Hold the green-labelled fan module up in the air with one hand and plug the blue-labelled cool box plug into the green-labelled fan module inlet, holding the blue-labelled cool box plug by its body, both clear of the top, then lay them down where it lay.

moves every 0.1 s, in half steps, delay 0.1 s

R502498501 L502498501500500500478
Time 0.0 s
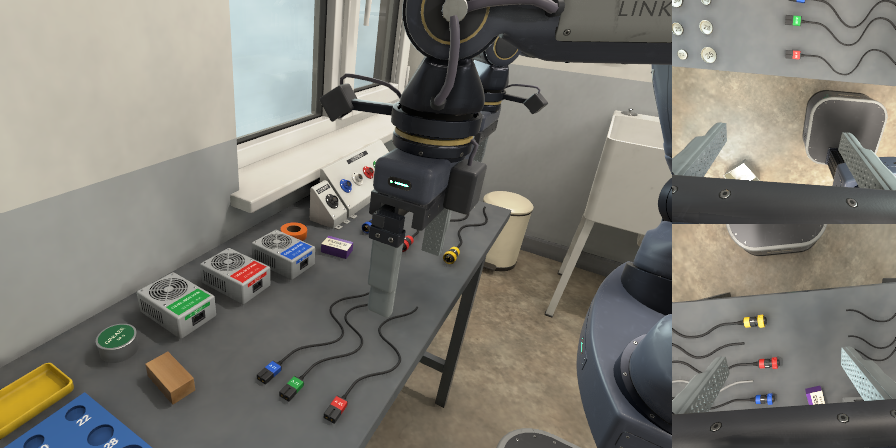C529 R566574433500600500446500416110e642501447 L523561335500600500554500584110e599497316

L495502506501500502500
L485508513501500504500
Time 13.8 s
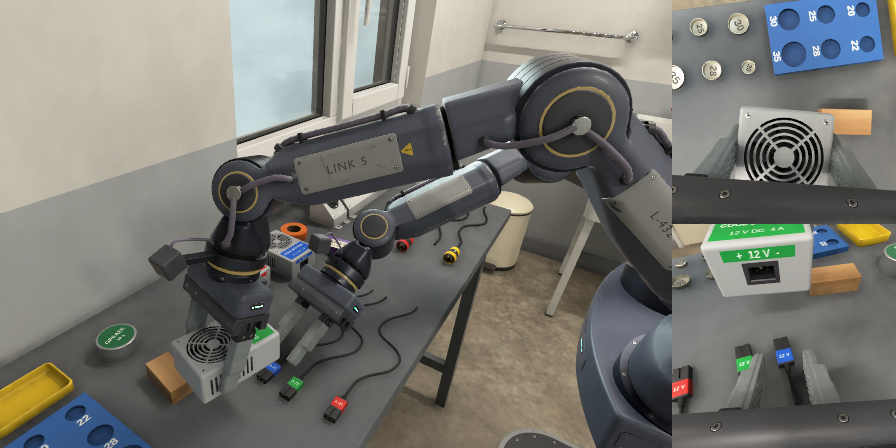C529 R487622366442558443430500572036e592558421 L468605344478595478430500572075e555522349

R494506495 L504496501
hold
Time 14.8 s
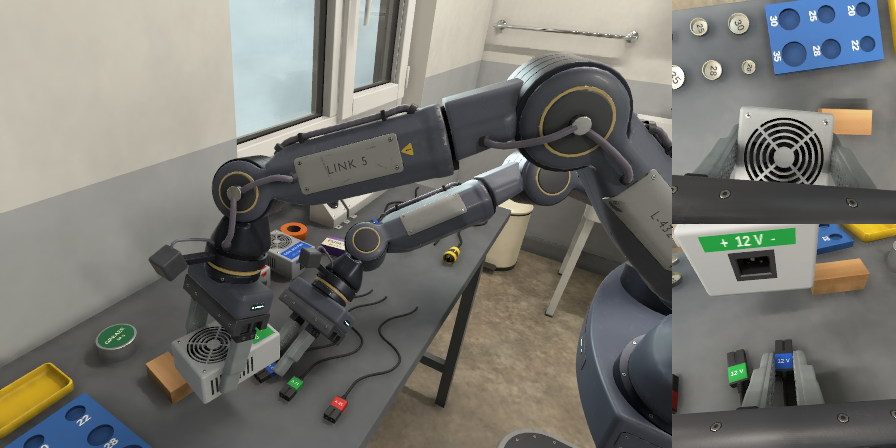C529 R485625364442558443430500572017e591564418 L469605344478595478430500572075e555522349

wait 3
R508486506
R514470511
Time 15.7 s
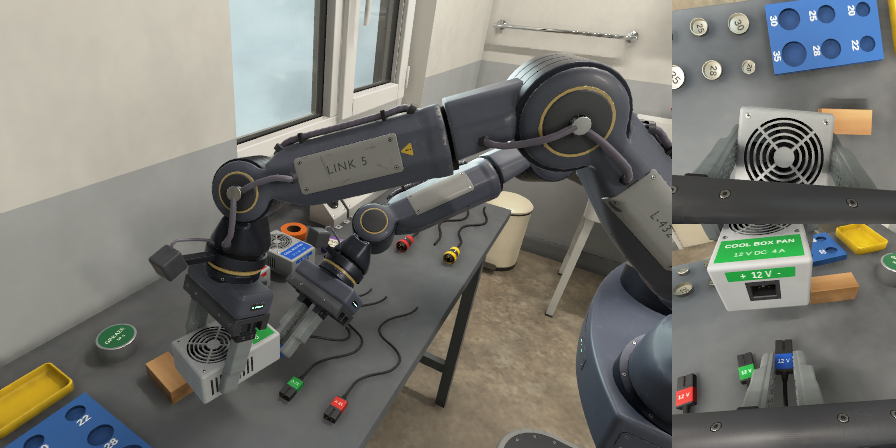C529 R488615367441557443430500572017e593553422 L469605344478595478430500572075e555522349

R512434492
R508456491
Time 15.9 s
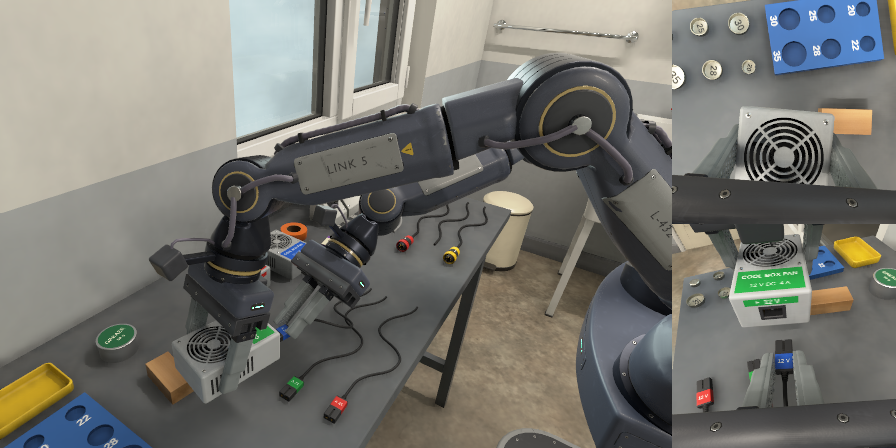C529 R490607367441557443430500572017e595547422 L469605344478595478430500572075e555522349

R505478496
hold
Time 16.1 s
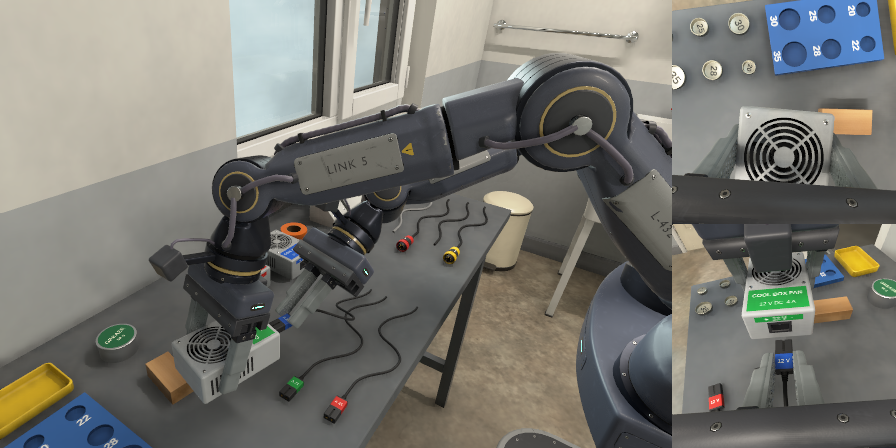C529 R490602366442558443430500572017e596544421 L469605344478595478430500572075e555522349

hold
hold
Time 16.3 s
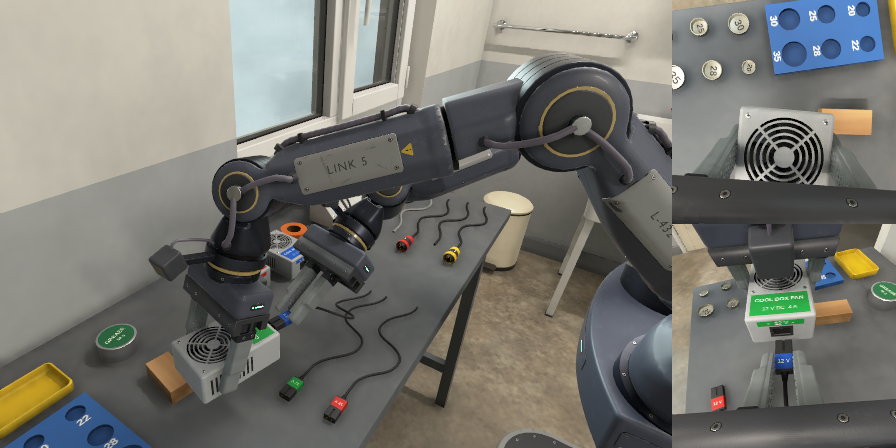C529 R490601366442558443430500572017e596543421 L469605344478595478430500572075e555522349

R498496494
R495496491500498500500
R494496487
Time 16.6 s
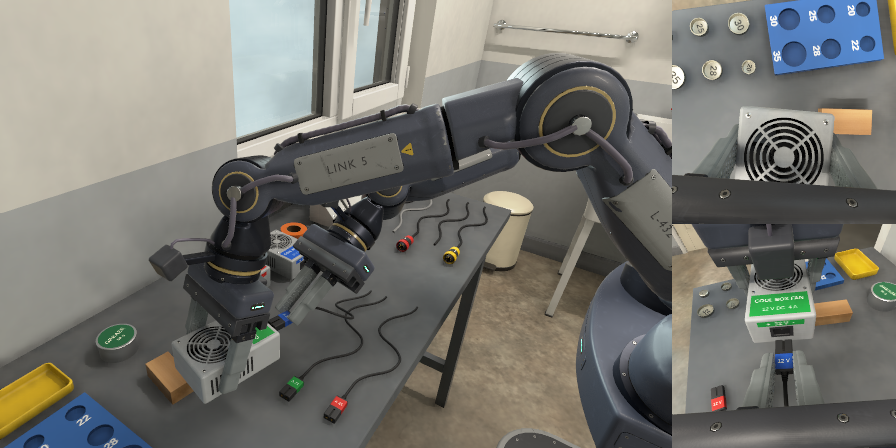C529 R490601365442558443430500572017e596543421 L469605345478595478430500572075e555522349

R493496492
R493496492
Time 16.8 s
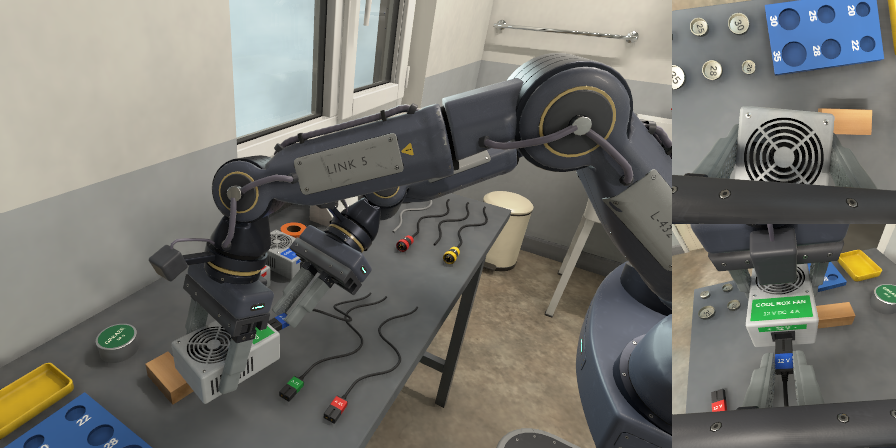C529 R489601364442558442429500571017e596545419 L469605344478595478430500572075e555522349

R494498493
R493498492
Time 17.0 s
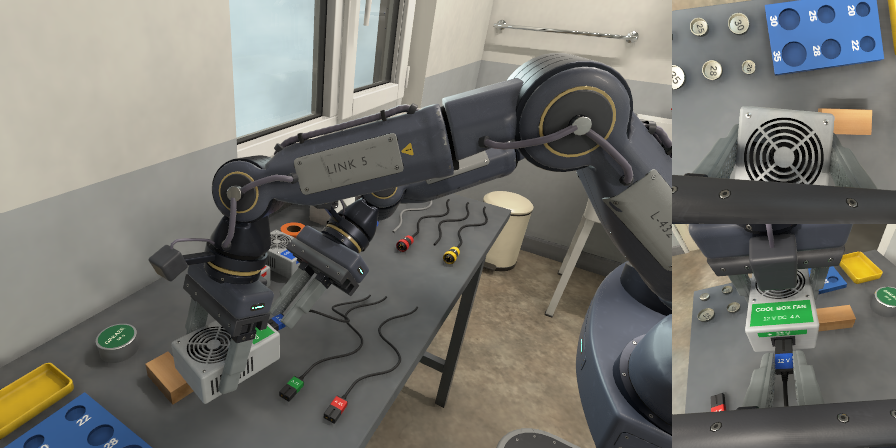C529 R488601363442558442429500571017e595547418 L469605344478595478430500572075e555522349

R495498491
R496498493
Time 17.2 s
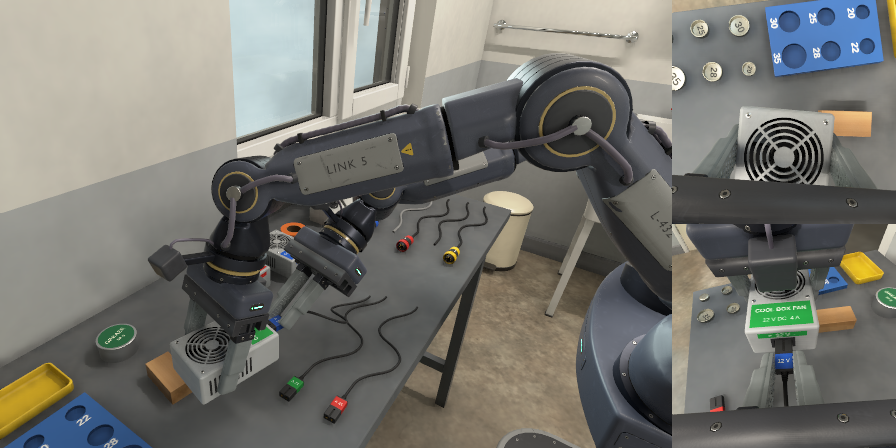C529 R487601363443558442429500571017e595548417 L468605344477595477430500571075e555522349

R498496494
hold
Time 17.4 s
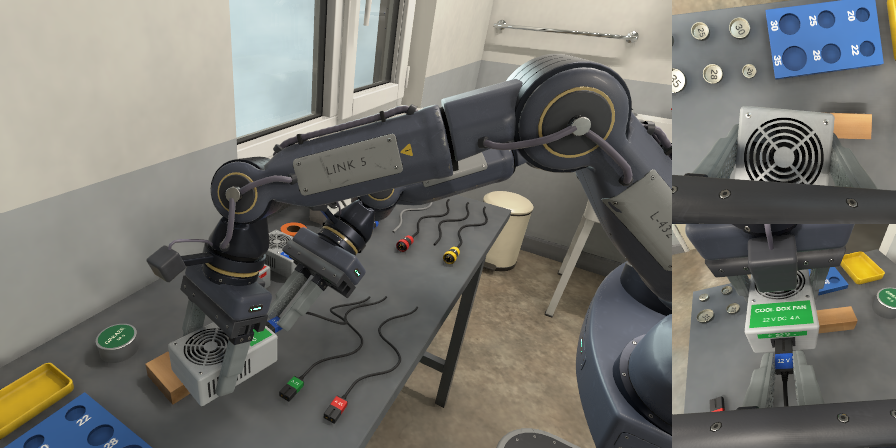C529 R487601362443558442429501571017e595548416 L468605343477594477430500571075e555522349

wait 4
R499498496
R501496496
hold
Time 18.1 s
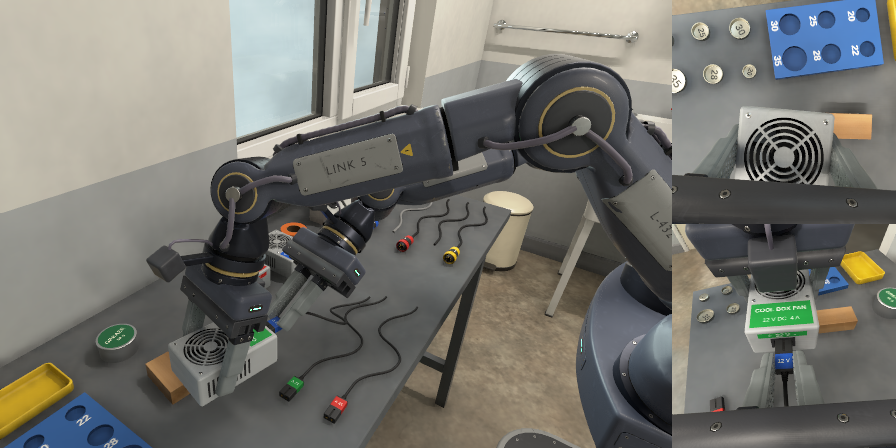C529 R487601362443558442429500571017e595548416 L468605343477594477430500571075e555522349

R501494498
R499494498
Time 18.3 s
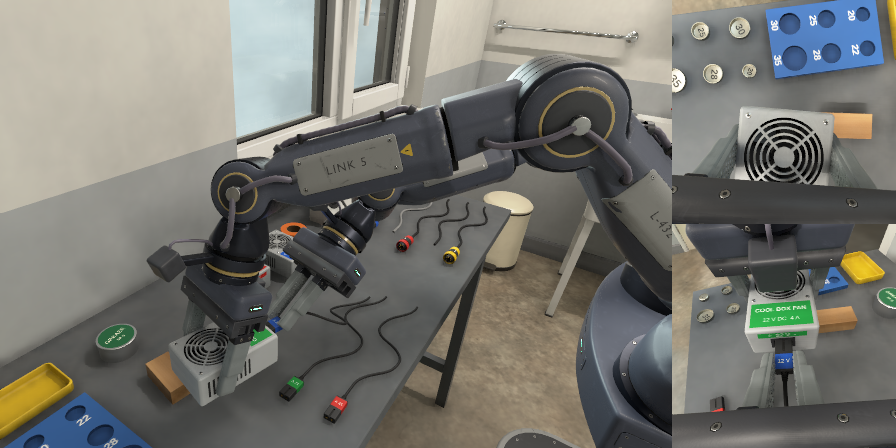C529 R487601362443558443429500571017e595548416 L468605344477595477430500571075e555522349

R498494499
R498498499
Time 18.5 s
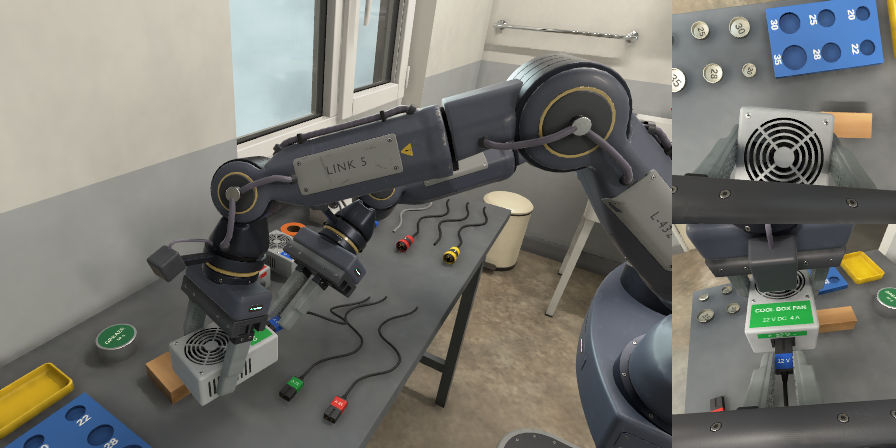C529 R487601362443558443429500571017e595548416 L468605344477595477430500571075e555522349

hold
R499500498
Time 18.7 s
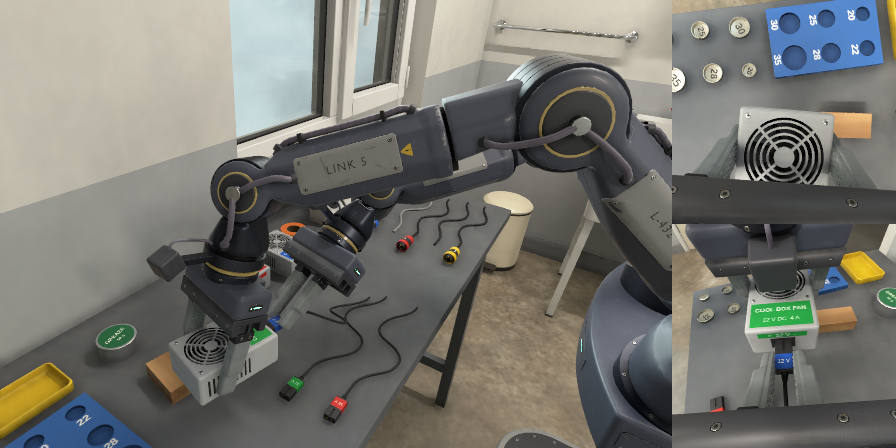C529 R487601362443558442429500571017e595548416 L468605344477595477430500571075e555522349

hold
R499500496
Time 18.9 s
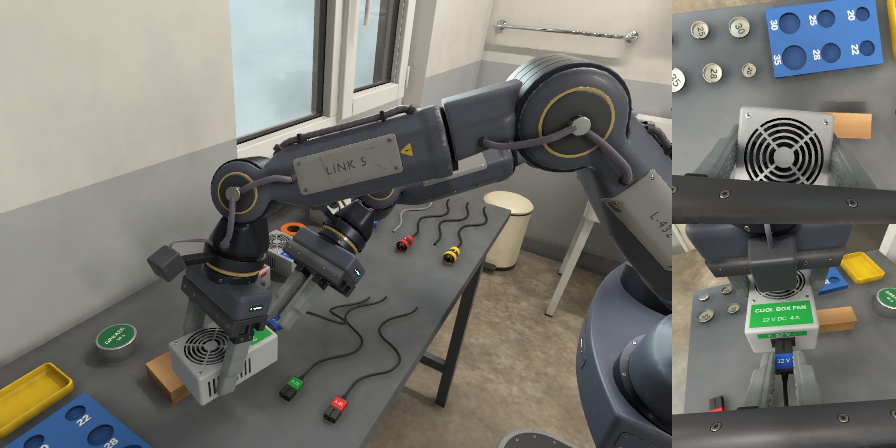C529 R487601362443558442429500571017e595548417 L468605344477595477430500571075e555522349

R501498498
hold
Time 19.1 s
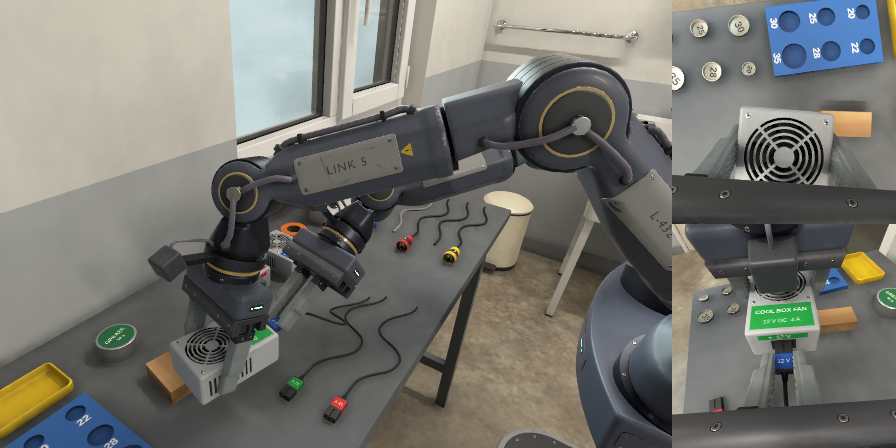C529 R487601362443558442429501571017e595549416 L468605344477595477430500571075e555522349

R501496498
R499496496498500501500
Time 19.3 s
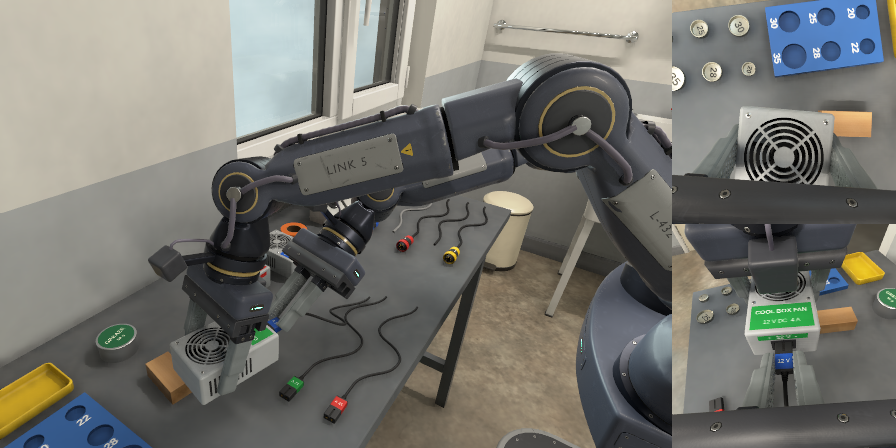C529 R487601362442558442429500571017e595549416 L468605344477595477430500571075e555522349

hold
R499498496
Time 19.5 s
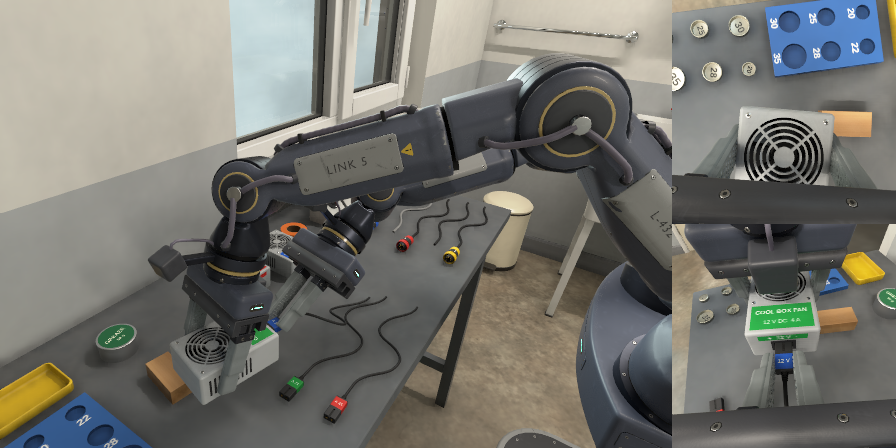C529 R487601362443558442429501571017e594549416 L468605344477595477430500571075e555522349

R499498496
R498498494
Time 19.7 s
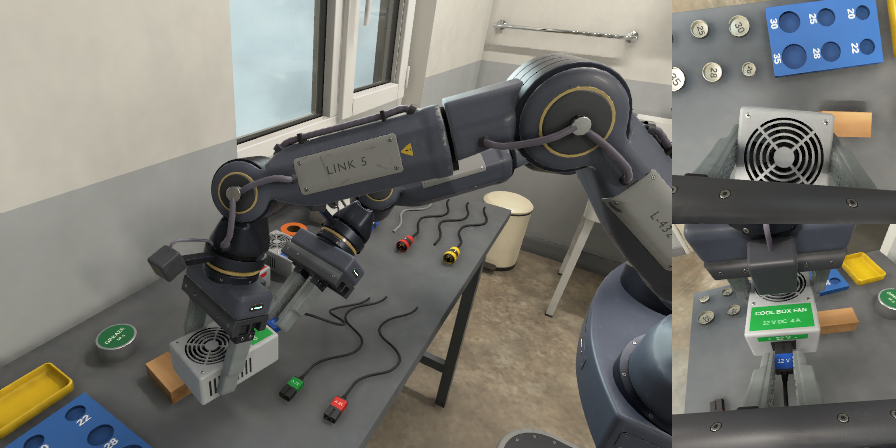C529 R487601362443558442429501571017e594549416 L468605344477595477430500571075e555522349

hold
R501496496
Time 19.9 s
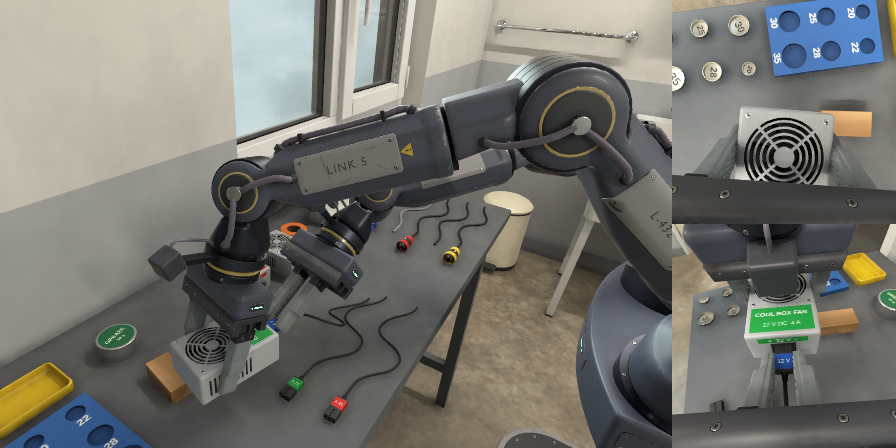C529 R486601361443558442429501571017e594550416 L468605344477595477430500571075e555522349

R499496496
hold
